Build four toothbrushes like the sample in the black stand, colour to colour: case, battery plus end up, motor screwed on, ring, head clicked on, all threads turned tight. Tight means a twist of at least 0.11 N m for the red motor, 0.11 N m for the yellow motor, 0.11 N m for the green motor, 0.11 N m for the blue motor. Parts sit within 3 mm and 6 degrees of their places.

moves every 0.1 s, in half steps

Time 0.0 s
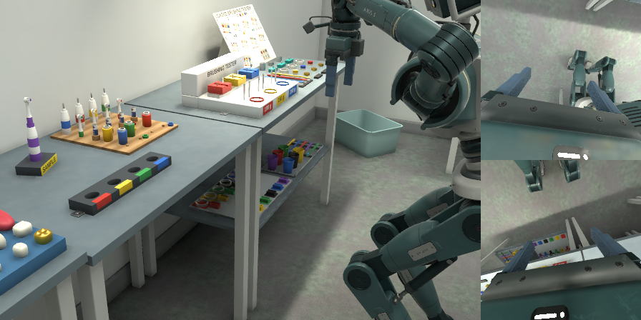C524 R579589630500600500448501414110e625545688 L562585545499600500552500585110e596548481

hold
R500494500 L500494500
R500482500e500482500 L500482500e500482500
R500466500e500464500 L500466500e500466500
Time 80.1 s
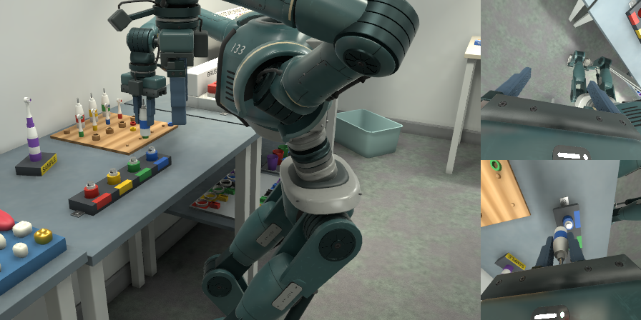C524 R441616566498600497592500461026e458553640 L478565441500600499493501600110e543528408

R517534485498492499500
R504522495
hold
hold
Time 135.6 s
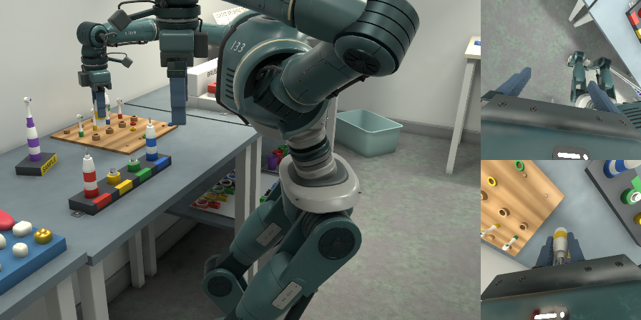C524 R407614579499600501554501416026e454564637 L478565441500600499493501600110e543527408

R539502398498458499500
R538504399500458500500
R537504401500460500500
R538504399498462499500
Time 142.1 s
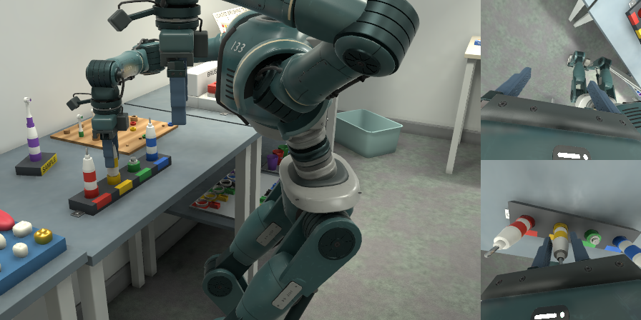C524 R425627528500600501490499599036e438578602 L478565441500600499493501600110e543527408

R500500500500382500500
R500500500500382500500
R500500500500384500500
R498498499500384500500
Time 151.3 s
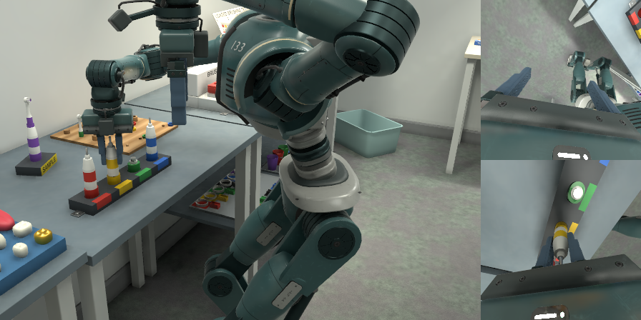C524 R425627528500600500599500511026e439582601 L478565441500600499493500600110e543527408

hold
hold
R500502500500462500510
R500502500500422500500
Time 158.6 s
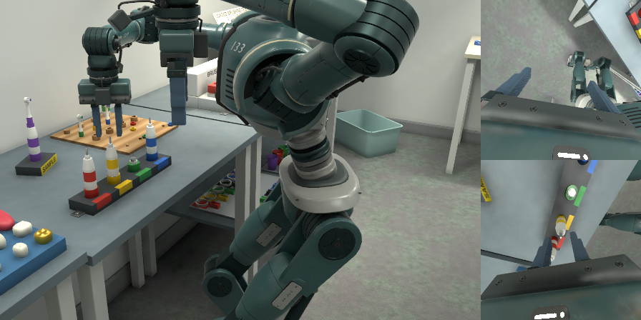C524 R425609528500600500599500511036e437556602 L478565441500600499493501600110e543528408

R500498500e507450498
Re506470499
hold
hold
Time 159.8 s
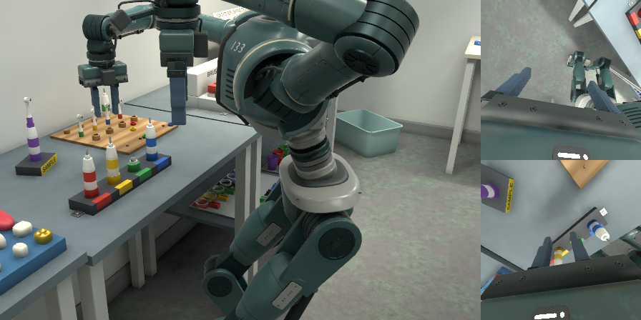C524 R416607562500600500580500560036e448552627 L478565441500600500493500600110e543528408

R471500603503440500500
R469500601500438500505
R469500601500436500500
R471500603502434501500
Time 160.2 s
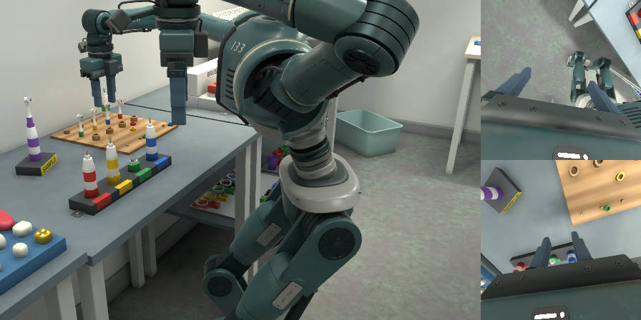C524 R410607584500600500545500589041e457556640 L478565441500600500493500600110e543528408

R472500601502434501500e540506540
R471500603501434498500e535504533
R471500603501432498500e528506525
R471502603502432501500e528504523
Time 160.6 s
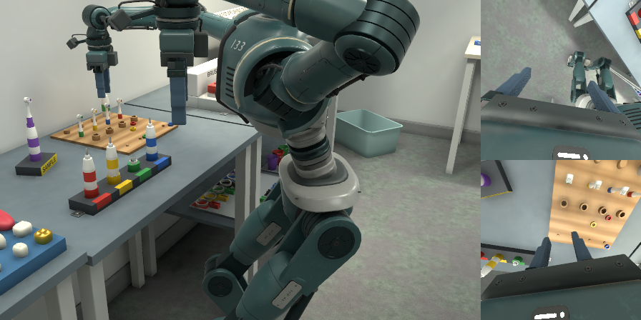C524 R405606603501600500504500600041e464557647 L478565441500600499493501600110e543527407

R469502601502434501500
R471500600500436500500
R471502600500436500500
R472504601500438500500
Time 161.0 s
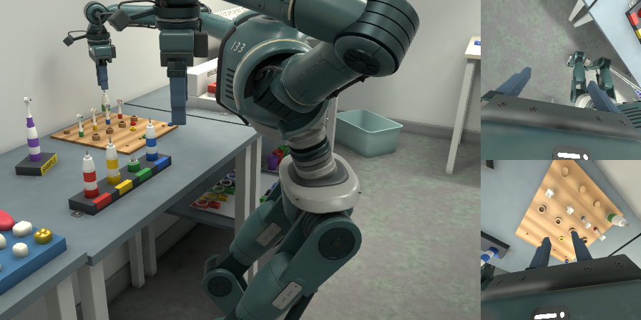C524 R397607627500600500452500588041e468558650 L478565441500600500493500600110e543527408

R472506601500440500500
R472508601502444501500
R472510601502448501500
R472514598500452500500
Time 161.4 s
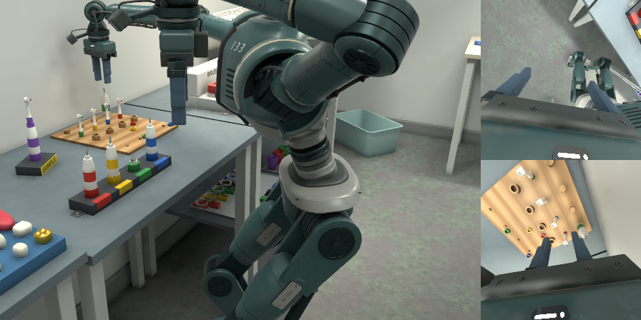C524 R392609650501600500422501562041e467559649 L478565441500600499493500600110e543527408

R473520591500458500500
R477526579502464501500
R485530550502478501500
R491530521502490501500
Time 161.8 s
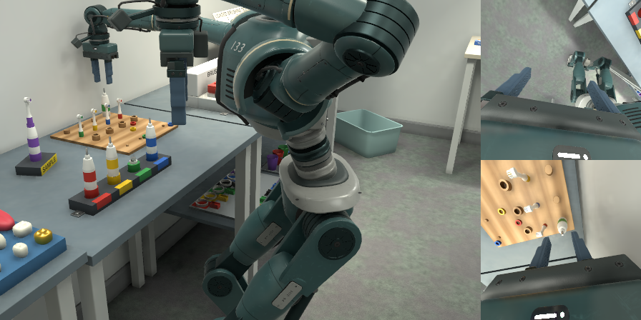C524 R388614664501600500411501545041e460561643 L478565441500600499493500600110e543528408

R496518505
R498506499
hold
R498500499
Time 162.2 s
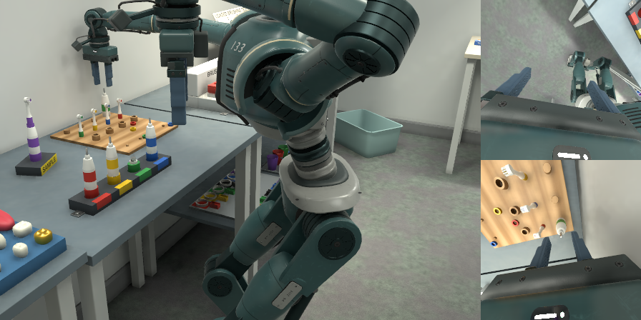C524 R388616664500600500410500544041e459562643 L478565441500600499493500600110e543527408

R500504500
R500516500
R500534500
R500552500
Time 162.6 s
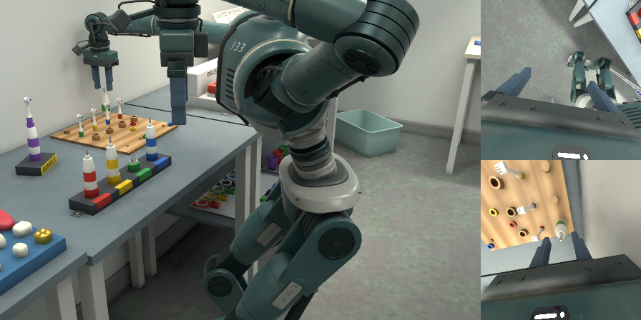C524 R388621664500600500410500544041e459564643 L478565441500600499493500600110e543527408

R502562501
R502564501
R502558501
R500544500
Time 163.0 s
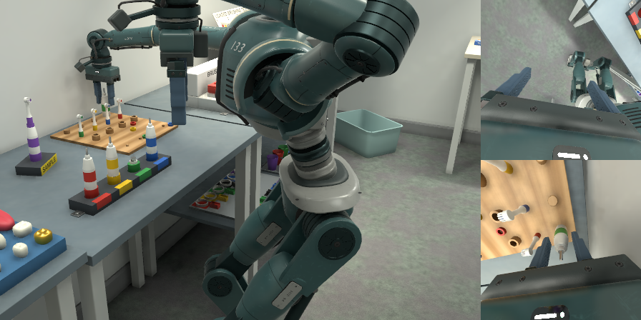C524 R388634664501600500410500544041e459569642 L478565441500600499493500600110e543527408

R500528500
R500512500
hold
hold
R500500500500500500481
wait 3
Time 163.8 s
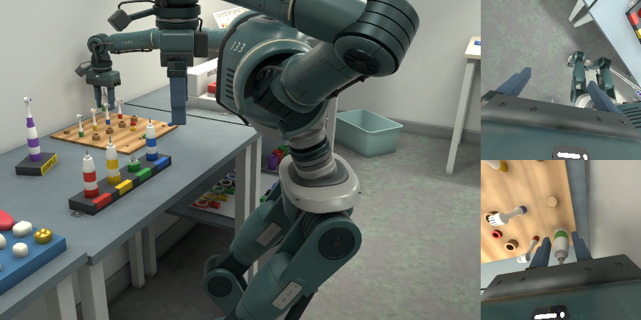C524 R388636664500600500410500544041e458571642 L478565441500600499493500600110e543527408

hold
hold
hold
hold
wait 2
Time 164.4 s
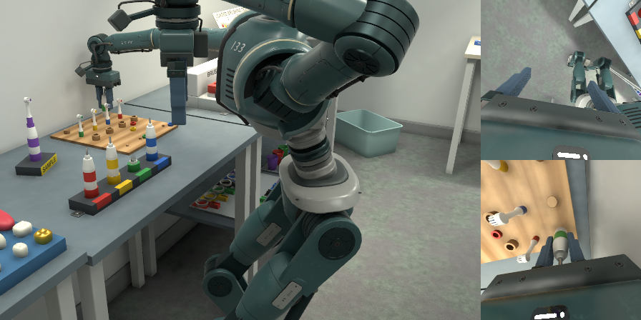C524 R388636664500600500410500544026e458571642 L478565441500600499493500600110e543527408

R500474500
R501446498500496500500
R507422482500482500500
R514414460500464500500e530456530 Le500500500
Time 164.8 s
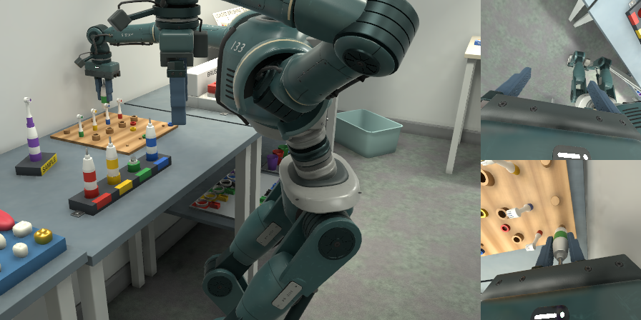C524 R388627663500600500408500539026e461567644 L478565441500600499493501600110e543527408

R527428435500448500500
R538452412498436499500
R541474399500428497500
R540486393500422497500
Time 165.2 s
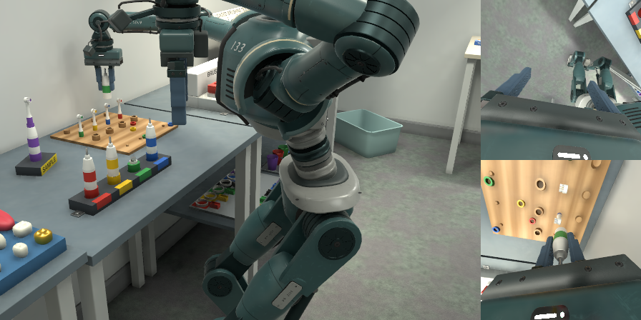C524 R395615645500600501400500495026e470561651 L478565441500600499493501600110e543527408

R541494392498416499500
R543500393498410499500
R543502393498406499500
R541502392498406499500e495492496
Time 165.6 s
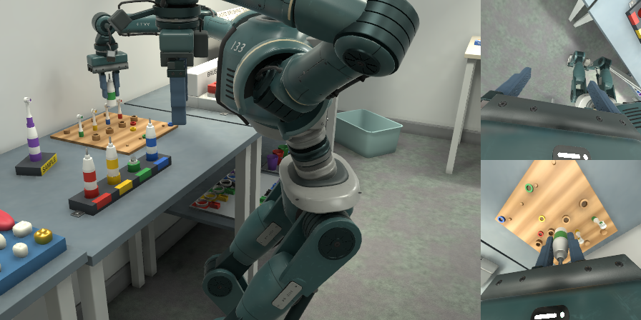C524 R404614623500600501424501435026e472562653 L478565441500600499493501600110e543527408

R543502390498404499500e483494489
R543502390498404499500e479496485
R541502392498404499500
R542502395500404500500
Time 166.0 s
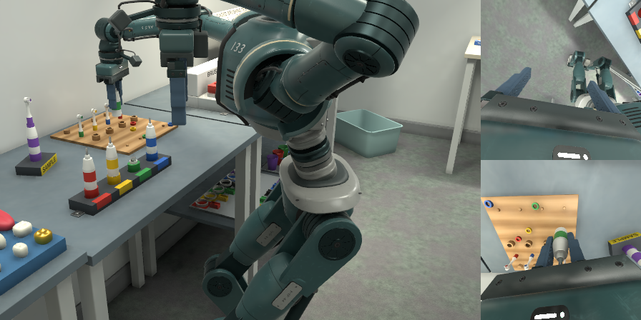C524 R413615599500600501486501401026e468560650 L478565441500600499493501600110e543528408

R543502393500406500500
R543502393498410499500
R541504392498414499500
R542506395498416499500
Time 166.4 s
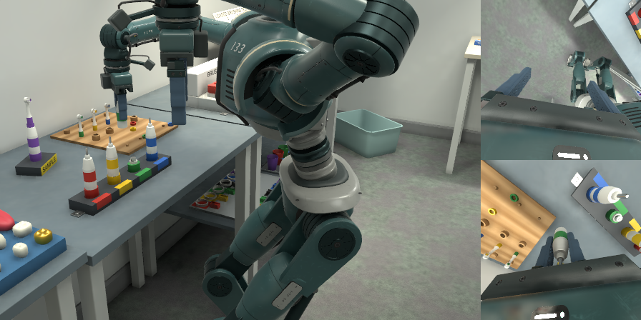C524 R423615576500600501551501414026e458561642 L478565441500600499493501600110e543528408

R543506393500422500500e445494437
R542506395500428500500
R539510401498438499500
R535514412498450499500
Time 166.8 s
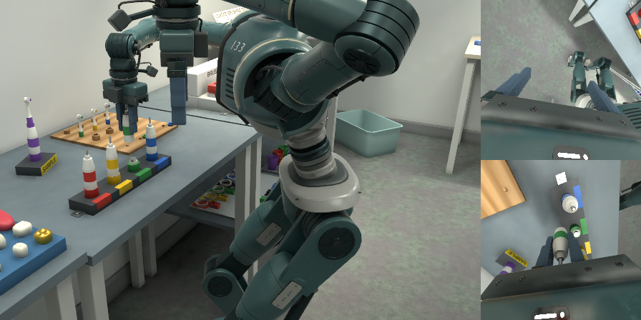C524 R431617554500600501588500453026e447560627 L478565441500600499493501600110e543527408

R524522442498470499500
R510526472500486500500
R502520491
hold
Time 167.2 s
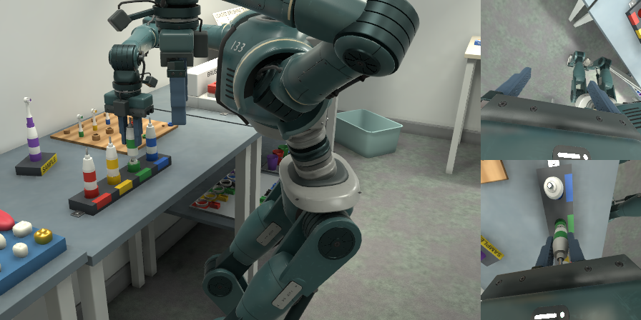C524 R435622546500600501594500467026e443563620 L478565441500600499493501600110e543527408

hold
hold
R500504503
R500510503
R499512502
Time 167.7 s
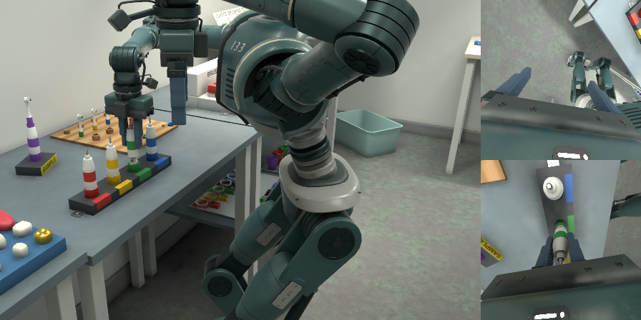C524 R435623546500600501594500467026e443563620 L478565441500600499493500600110e543527408

R499512502
R500512500
R500512500
R500510500
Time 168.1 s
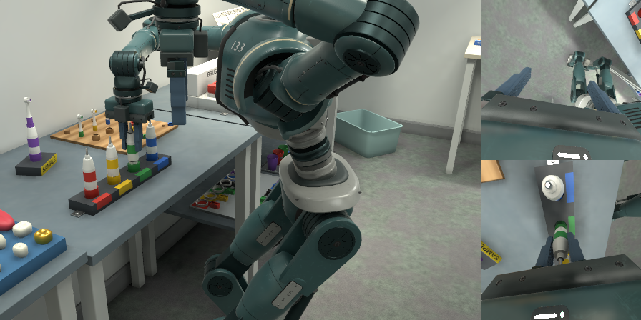C524 R434625546500600501594500467026e443565620 L478565441500600499493500600110e543527408

R500510500500506500500
R500506500500536500500
R500502500500570500500
R500502500500594500500e500500503
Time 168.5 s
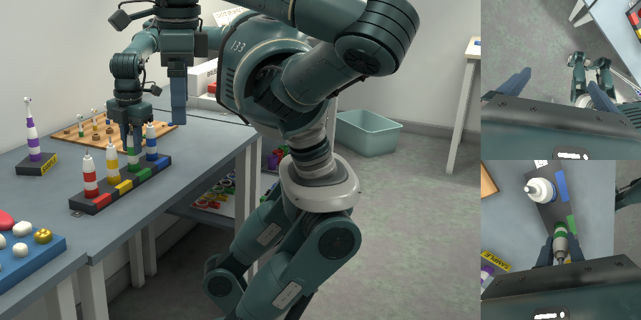C524 R434627546500600501583500444026e443566620 L478565441500600499493500600110e543527408

R500504500498610499500
R500504500498616499500
R500502500500616500500
R500502500500616500500e500502500
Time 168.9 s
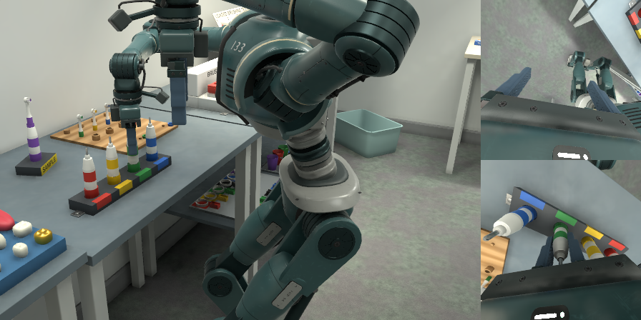C524 R434627546500600501515501401026e443566620 L478565441500600499493500600110e543527408

R500502500499616502500
R500502500499616502500
R500502500500616500500
R500504500500616500500e500502500
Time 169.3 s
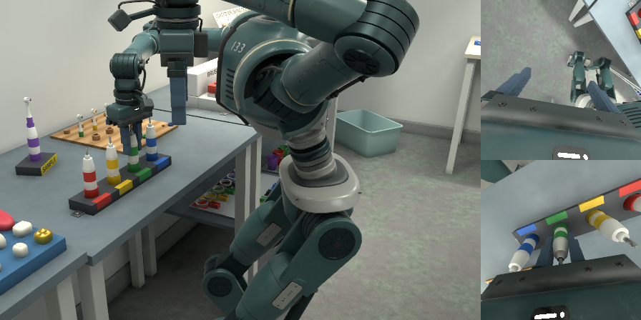C524 R435627546500600501435501424026e443567620 L478565441500600500493500600110e543528408

R501502498500616500500
R501502498499616502500
R501502498499616502500
R500504500500616500500e500502500
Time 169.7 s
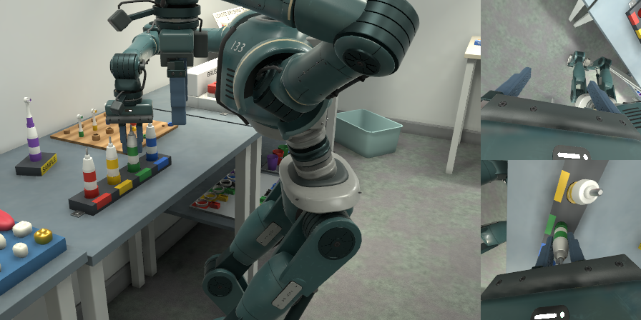C524 R435627546500600501401500488026e443568620 L478565441500600499493501600110e543527408

R500504500498616499500
R500504500500616500500
R500502500500614500500
R500502500500614500500
